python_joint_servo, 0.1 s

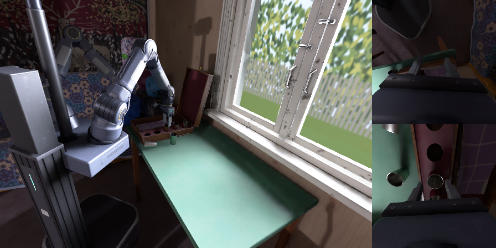R joints -11 45 -30 99 2 36 23, 478 -281 101, 0 0 -100, 58 81 0, 57. L joints -25 43 9 112 -35 43 3, 374 12 152, 0 0 -100, 85 52 0, 55. Torso joints 548. Base. Camera -550 -783 669, 84 30 -45, 36 -93 6
right.servo_j([-0.187, 0.790, -0.524, 1.726, 0.032, 0.627, 0.409])
right.gripper.move(0.057)
left.servo_j([-0.431, 0.746, 0.149, 1.947, -0.612, 0.743, 0.046])
left.gripper.move(0.055)
torso.move(0.548)
base.move(0.000, 0.000, 0.000)

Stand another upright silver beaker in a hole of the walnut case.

right.servo_j([-0.191, 0.766, -0.531, 1.737, 0.026, 0.639, 0.405])
right.gripper.move(0.060)
